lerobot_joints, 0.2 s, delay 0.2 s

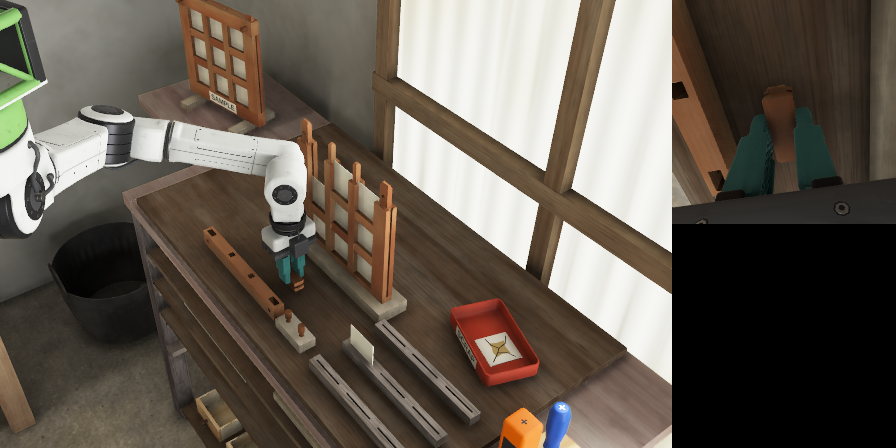R joints -29 70 102 84 -70 -77 55, 791 -149 901, 1 0 -100, 91 -41 1, 21. Torso joints 546. Base. Camera -140 -813 1980, 66 39 -64, 51 -86 0
{"j1.pos": -29.4, "j2.pos": 70.0, "j3.pos": 101.7, "j4.pos": 83.9, "j5.pos": -70.5, "j6.pos": -76.7, "j7.pos": 55.1, "grip.pos": 22, "t1.pos": 545.7, "forward.pos": 0.0, "left.pos": 0.0, "turn_left.pos": 0.0}

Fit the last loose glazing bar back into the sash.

{"j1.pos": -35.5, "j2.pos": 75.0, "j3.pos": 99.6, "j4.pos": 97.2, "j5.pos": -65.5, "j6.pos": -73.6, "j7.pos": 48.2, "grip.pos": 18, "t1.pos": 546.8, "forward.pos": -0.1, "left.pos": 0.1, "turn_left.pos": 0.0}
